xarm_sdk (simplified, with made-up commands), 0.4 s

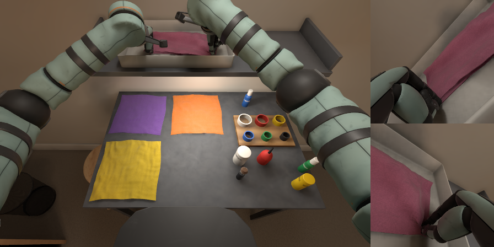R 630 -97 357, 1 -1 -100, 79 -62 1, 0, tips 12 33 104, 14 43 105, 5 37 61. L 636 117 355, 24 -1 -97, -97 1 -24, 0, tips 18 -37 67, 14 -40 104, 5 -36 63. Base. Head 0 52. Camera 98 1 691, 57 0 -82, 0 -100 0
right.set_servo_cartesian([630.3, -97.1, 356.6, 179.2, 0.1, 51.9])
right.set_gripper_position(0)
right.move_thumb(12.0, 32.7, 104.2)
right.move_index(14.0, 42.6, 105.3)
right.move_middle(5.5, 36.9, 61.0)
left.set_servo_cartesian([635.8, 117.5, 354.9, -165.9, -0.2, -90.4])
left.set_gripper_position(0)
left.move_thumb(17.7, -36.7, 67.5)
left.move_index(14.5, -39.9, 104.5)
left.move_middle(5.0, -36.5, 62.5)
base.move(0.0, 0.0, 0.0)
head.move(0.0, 51.7)

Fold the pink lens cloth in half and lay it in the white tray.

right.set_servo_cartesian([631.0, -96.7, 353.2, 179.3, 0.2, 52.0])
right.set_gripper_position(1)
right.move_thumb(12.7, 32.4, 104.0)
right.move_index(13.4, 42.4, 105.3)
right.move_middle(5.5, 37.0, 60.4)
left.set_servo_cartesian([637.4, 127.6, 353.2, -166.0, -0.2, -90.4])
left.move_thumb(18.3, -37.0, 67.8)
left.move_index(13.9, -39.7, 104.9)
left.move_middle(5.2, -36.7, 62.0)
base.move(-0.1, 0.0, 0.0)
